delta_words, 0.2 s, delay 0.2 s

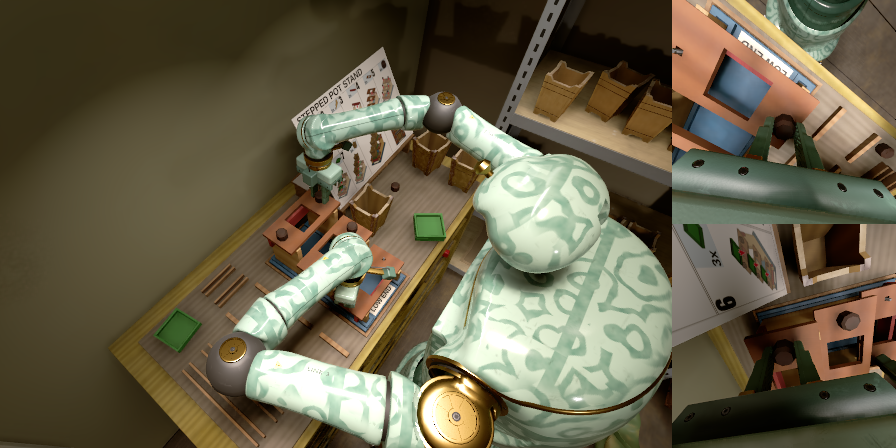R -66 738 610, -4 100 -5, 78 0 -62, 28. L 10 830 359, 0 100 0, -26 0 -97, 28. Base. Camera 1739, -2 82 57, 100 3 0

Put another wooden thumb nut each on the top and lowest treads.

R right 1 down 1 near 1 cw 51 close 28 L right 3 tipaway 0 close 28 B500500500
